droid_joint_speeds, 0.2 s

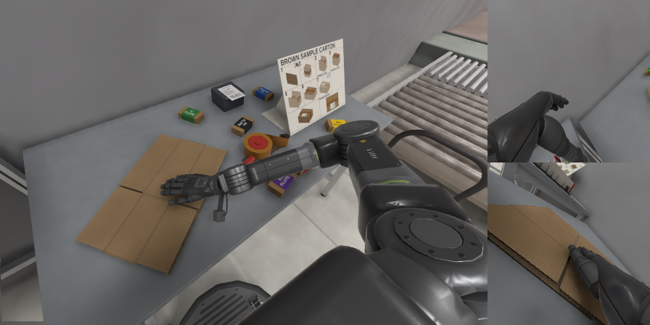R joints 67 51 -97 115 22 -31 49, 435 -85 -24, 16 16 -97, 67 71 23, 30, tips 55 104 74, 27 143 97, 4 154 101, -18 144 98, -40 120 88. L joints 41 42 1 125 44 -84 17, 517 293 297, 49 -9 -87, -85 15 -50, 96, tips 15 12 123, 21 -106 124, 4 -106 125, -13 -107 122, -28 -104 102. Torso joints 236. Base. Head -32 46. Camera 105 -42 558, 52 -37 -77, -53 -85 5

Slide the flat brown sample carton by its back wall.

[0.30, 0.16, -0.02, 0.32, 0.35, -0.13, -0.15, 0.77, 0.000, 0.000, 0.000, 0.000, 0.000, 0.000, 0.000, 0.000, 0.000, 0.000, 0.000, 0.000, 0.000, 0.000, 0.000, 0.00, 0.00, 0.00, 0.00, 0.00, 0.00, 0.00, 0.00, 0.000, 0.000, 0.000, 0.000, 0.000, 0.000, 0.000, 0.000, 0.000, 0.000, 0.000, 0.000, 0.000, 0.000, 0.000, 0.000, 0.000, 0.000, 0.00, 0.00, 0.00]
